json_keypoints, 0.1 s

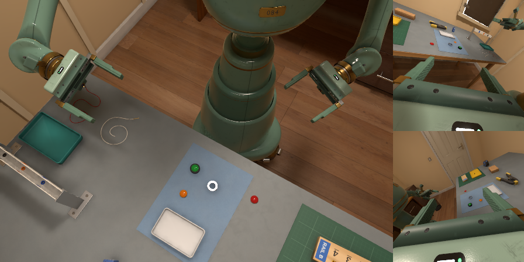R 295 -397 261, 53 83 -16, 80 -56 -22, 110. L 257 110 111, 48 -85 -20, -84 -51 19, 110. Camera 642 -173 795, -42 -2 -91, 4 100 -5
{"right": {"points": [230.9, -497.2, 280.1, 242.5, -361.3, 275.0, 346.8, -433.5, 246.4]}, "left": {"points": [199.9, 212.9, 135.7, 202.6, 77.1, 123.3, 311.7, 143.6, 99.1]}}

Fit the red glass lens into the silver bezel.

{"right": {"points": [230.9, -497.2, 279.5, 242.4, -361.3, 274.8, 346.8, -433.3, 246.2]}, "left": {"points": [200.1, 212.9, 113.5, 202.7, 77.0, 101.0, 311.8, 143.5, 76.9]}}
